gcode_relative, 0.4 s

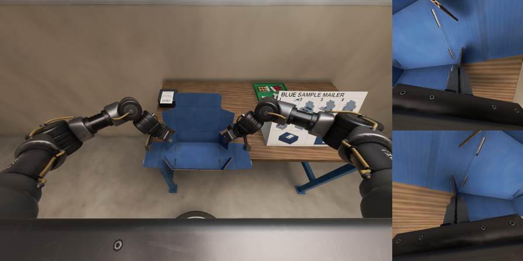R 522 -157 72, 20 30 -94, -52 84 16, 2. L 523 140 70, 18 -29 -94, 53 83 -16, 2. Base. Head 0 54. Camera 117 0 712, 59 0 -81, 0 -100 0

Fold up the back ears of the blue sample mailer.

T1 G91 G1 X12.4 Y-7.1 Z0.8 A4.0 B5.4 C8.8 S39.9
T2 G91 G1 X11.5 Y7.6 Z0.6 A-4.7 B5.5 C-8.9 S39.9
